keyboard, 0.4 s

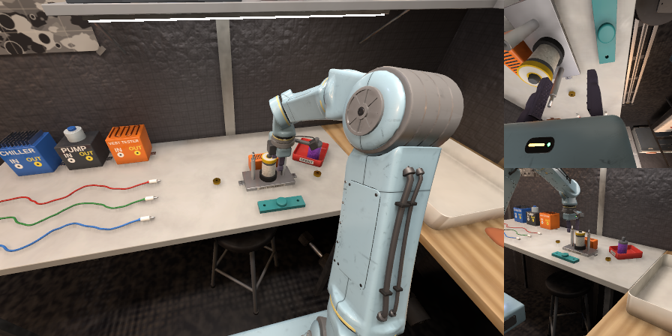R 89 439 540, -1 100 1, 20 1 -98, 56. Base. Head -12 40. Camera 1425, 0 64 77, 100 0 0

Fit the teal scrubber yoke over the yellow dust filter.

> d15 f61 s57 e1
